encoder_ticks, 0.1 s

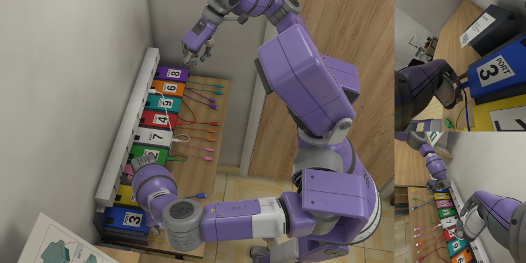R joints 123 71 -67 114 109 -84 5, 396 -225 1264, 0 0 -100, 70 71 -1, 4, tips 18 33 107, 18 61 108, 6 44 74, -10 40 66. L joints 105 20 -116 77 93 -103 159, 449 166 911, -21 -4 -98, 27 -96 -2, 0, tips 13 -41 106, 19 -54 110, 7 -45 62, -10 -43 55. Torso joints 488. Base. Camera 256 595 2078, 10 -57 -82, -98 -17 0
3450,2855,1285,3350,3290,1089,2100,4,18,33,107,18,61,108,6,44,74,-10,40,66,3245,2271,733,2929,3101,874,3859,0,13,-41,106,19,-54,110,7,-45,62,-10,-43,55,488,0,0,2048

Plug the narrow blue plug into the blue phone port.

3450,2854,1284,3348,3289,1089,2099,4,17,33,107,18,62,107,6,43,74,-10,40,66,3247,2272,735,2930,3101,871,3859,0,19,-54,97,23,-37,97,7,-45,62,-10,-43,55,488,0,0,2048
